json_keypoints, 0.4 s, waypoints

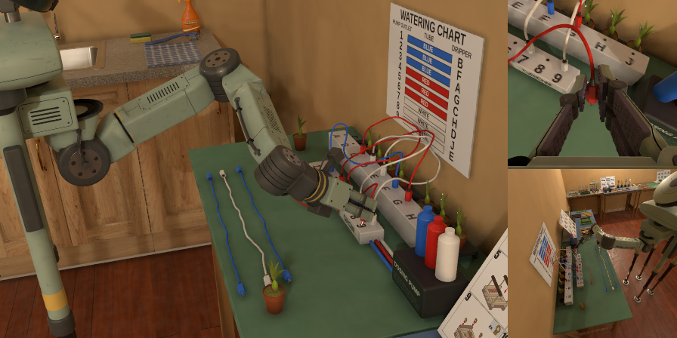R 718 -355 121, 80 10 -59, 24 -96 17, 13. Base. Camera 133 -1215 720, 34 83 -44, 91 -41 -6
{"arm": {"points": [622.5, -367.4, 192.0, 714.2, -339.6, 117.9, 722.3, -371.2, 123.4]}, "base": [0.0, 0.0, 0.000]}

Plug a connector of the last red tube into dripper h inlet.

{"arm": {"points": [605.0, -360.7, 164.7, 715.8, -345.7, 120.0, 717.5, -365.5, 121.9]}}
